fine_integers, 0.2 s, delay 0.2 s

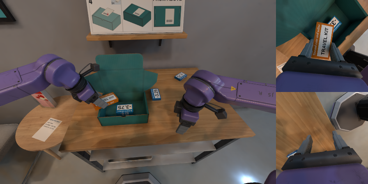R 335 -205 77, 0 0 -100, -93 38 0, 68. L 448 134 122, 20 -35 -92, -85 -53 2, 55. Base. Head -5 45. Camera 131 -7 484, 70 -6 -71, -8 -100 0
33512,-20453,7688,-17527,26060,-1,6807,44837,13411,12170,25251,-13839,5125,5528,0,0,0,-829,7888

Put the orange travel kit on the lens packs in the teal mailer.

33511,-20458,7678,-17528,26058,20,6806,45346,5515,12348,18954,-18918,5620,4600,2,-2,-2,-799,7889
